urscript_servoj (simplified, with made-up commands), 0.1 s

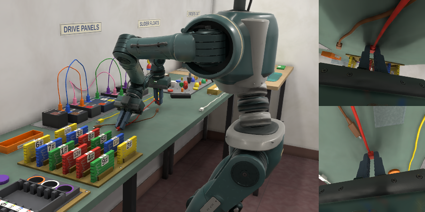R joints 94 51 -119 104 80 -72 -36, 435 -289 835, 0 -18 -98, 100 3 -1, 11. L joints 85 -11 -126 67 89 -100 -13, 431 63 816, 1 71 -71, -100 2 0, 11. Torso joints 391. Base. Camera -257 1203 1282, 40 -87 -28, -90 -43 4
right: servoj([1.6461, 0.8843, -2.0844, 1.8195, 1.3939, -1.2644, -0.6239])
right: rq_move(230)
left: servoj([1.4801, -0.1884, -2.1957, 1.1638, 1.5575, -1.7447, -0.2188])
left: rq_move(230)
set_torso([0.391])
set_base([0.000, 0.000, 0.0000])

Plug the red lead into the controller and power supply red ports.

right: servoj([1.6672, 0.9085, -2.0619, 1.8524, 1.4057, -1.2705, -0.5771])
right: rq_move(255)
left: servoj([1.5197, -0.1615, -2.1597, 1.2169, 1.5694, -1.7461, -0.1691])
left: rq_move(255)
